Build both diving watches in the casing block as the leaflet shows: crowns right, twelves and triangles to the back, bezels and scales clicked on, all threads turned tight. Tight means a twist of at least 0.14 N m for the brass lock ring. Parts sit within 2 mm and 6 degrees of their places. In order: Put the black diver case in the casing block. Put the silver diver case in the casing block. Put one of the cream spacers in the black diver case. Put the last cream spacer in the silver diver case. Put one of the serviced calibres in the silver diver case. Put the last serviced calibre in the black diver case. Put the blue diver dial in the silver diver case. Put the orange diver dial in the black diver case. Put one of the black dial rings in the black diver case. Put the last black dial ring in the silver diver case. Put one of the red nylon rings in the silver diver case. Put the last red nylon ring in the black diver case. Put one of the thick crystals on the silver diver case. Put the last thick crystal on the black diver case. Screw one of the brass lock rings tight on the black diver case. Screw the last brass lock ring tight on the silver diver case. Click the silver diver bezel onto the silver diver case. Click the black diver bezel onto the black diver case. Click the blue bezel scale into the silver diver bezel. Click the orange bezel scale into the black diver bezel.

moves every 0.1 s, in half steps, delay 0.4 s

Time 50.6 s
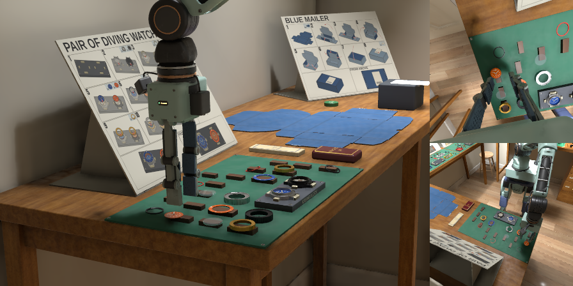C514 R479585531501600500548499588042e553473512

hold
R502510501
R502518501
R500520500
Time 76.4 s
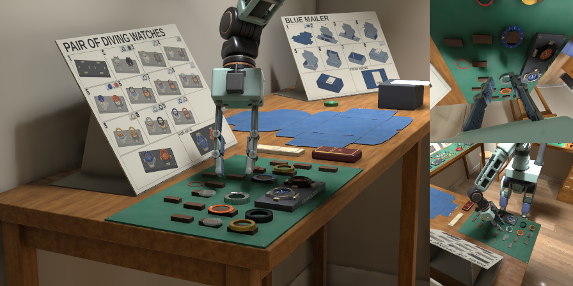C514 R503585569487586451596499474042e558474549

R478514521489578528500e543480542
R487516511492570525500e535490540
R496518501495560519500e505504512
R501518496499542512500e487510493
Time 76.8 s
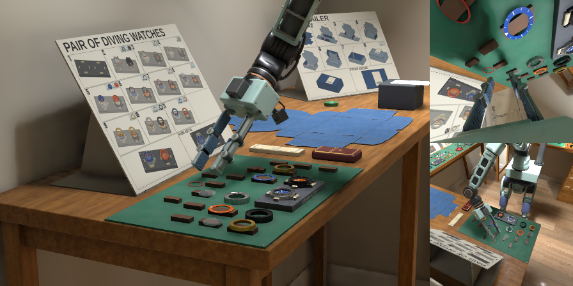C514 R492585579441569458559500419042e564472560

R505510497503518505500e491506494
R504504499e498502499
R501502498500500500500e498500499
hold
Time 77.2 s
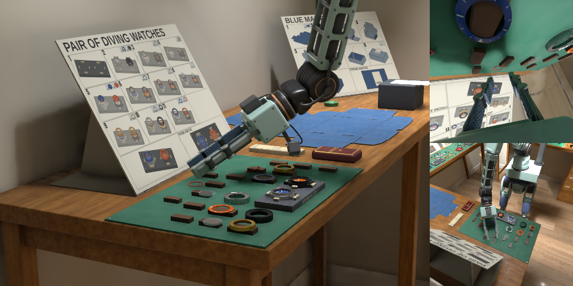C514 R488588583415552491510499400042e569470566

R500500500
hold
hold
hold
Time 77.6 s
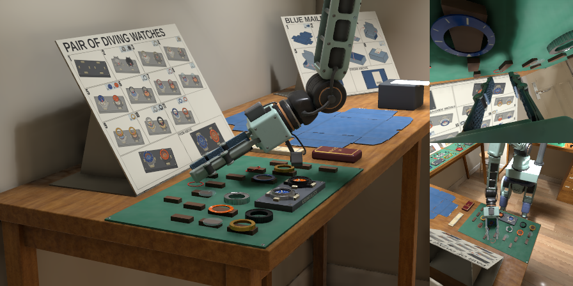C514 R488590582413550499501500400042e568471565

R500506500
R499512502
R499514502
R499512502
hold
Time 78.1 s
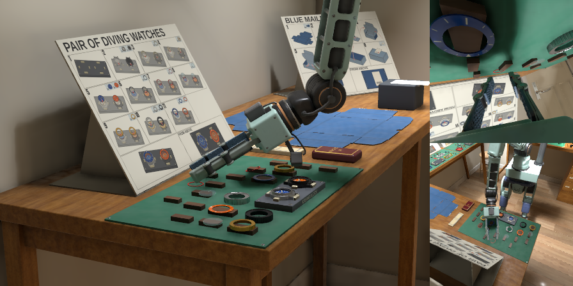C514 R488590582413550499502500400042e568471565

hold
R500502500
R500504500
hold
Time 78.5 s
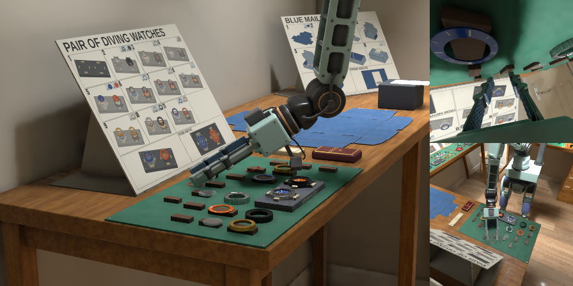C514 R488592583413550499502500400042e567474566

hold
hold
R500504500500500500490
R500504500500500500490
R500504500501500498494
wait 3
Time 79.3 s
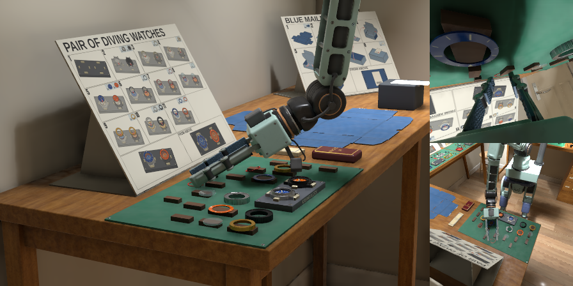C514 R488592583413549498502500400036e567474566

hold
hold
hold
hold
R500504500500500500496
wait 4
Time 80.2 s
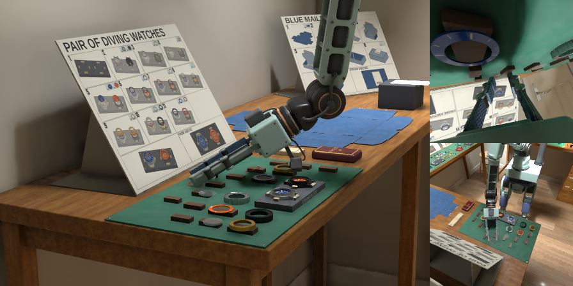C514 R488592583413550499502500400034e567474566

hold
hold
hold
R500504500501500498497
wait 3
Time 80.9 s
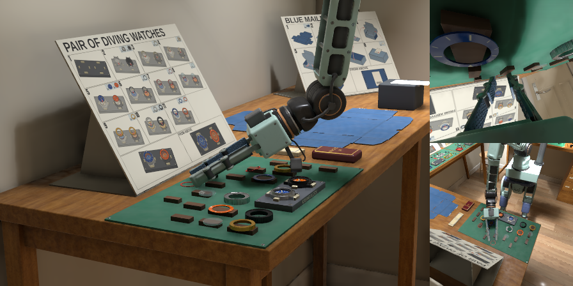C514 R488592583413549498502500400030e567474567

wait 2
R503500503
R508498502
R510496503
R508494500
hold
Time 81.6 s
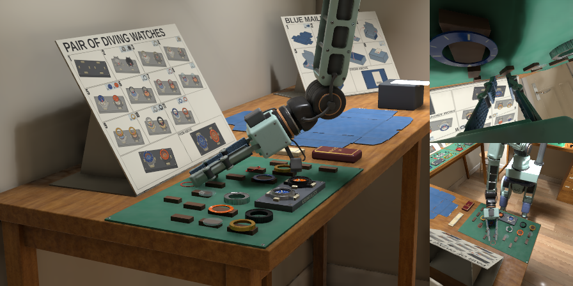C514 R488592582413550498502500400027e567474566

R502500501
hold
hold
R502490499500500500515
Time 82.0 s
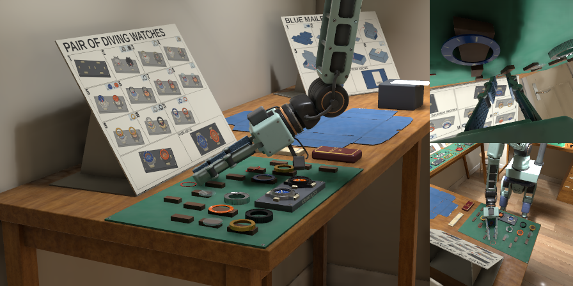C514 R490592583413550499502500400027e568473566

R502484499
R494488498
R484498498
R486502496
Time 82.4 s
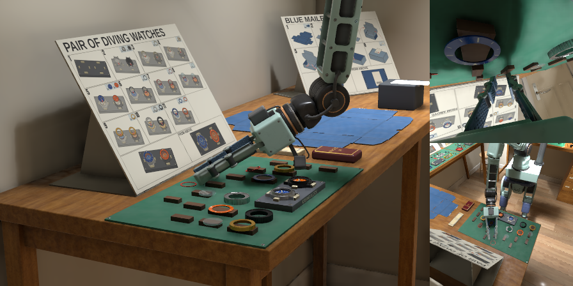C514 R490591583413550499502500400027e568473566

hold
hold
hold
hold
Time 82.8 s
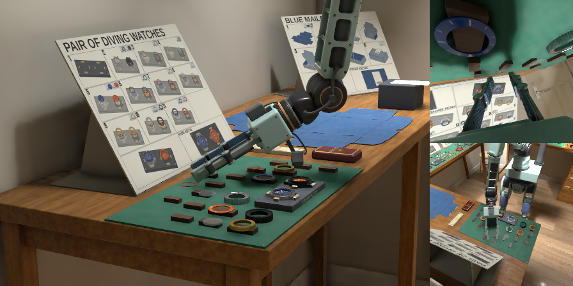C514 R488590582413550498502500400042e568471565

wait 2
R497498503500480500497
R492494506499458502500e514520535
R489494512498440501500e505538538
R486496507498428499500e490560537
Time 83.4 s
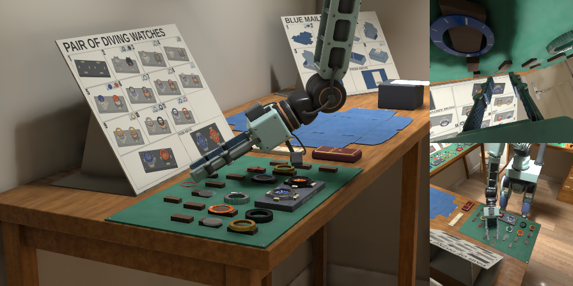C514 R488589582413550499502500400042e568471565

R486500505500426500500e481578534
R489504503500432500500e476592529
R489506503500438500500e477602525
R491506504500448500500e482602520
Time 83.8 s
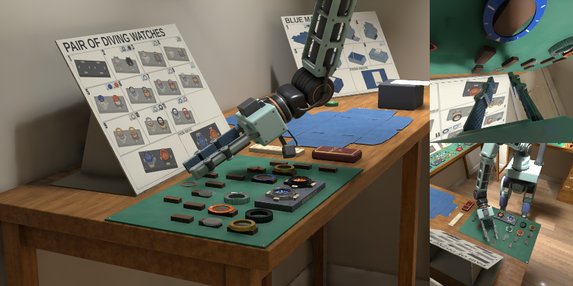C514 R486588583419549470535500406039e569475571

R491502504499456502500
R493500502499466502500
R496500501499484502500
hold
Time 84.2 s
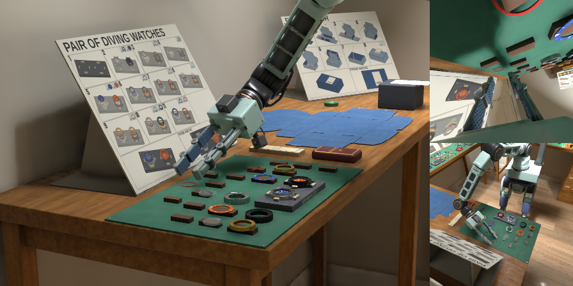C514 R484589584444550434576500435039e565494577

hold
hold
hold
hold
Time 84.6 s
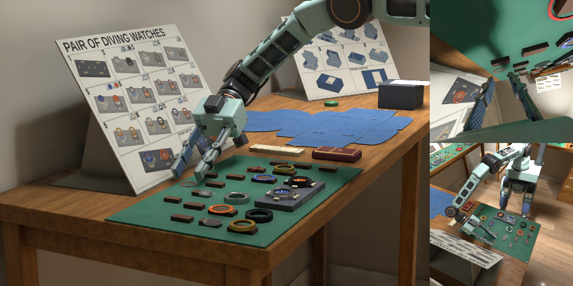C514 R483590585458550424587499452039e563512580

hold
R502508501
R504516501
R502518501
R500514500
hold
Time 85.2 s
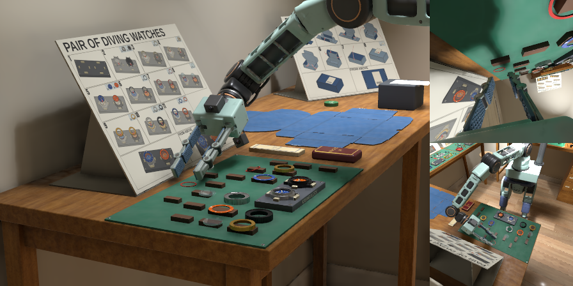C514 R483589585458550425587500451039e563512580

hold
R500504500500500500495
hold
R500504500501500498495
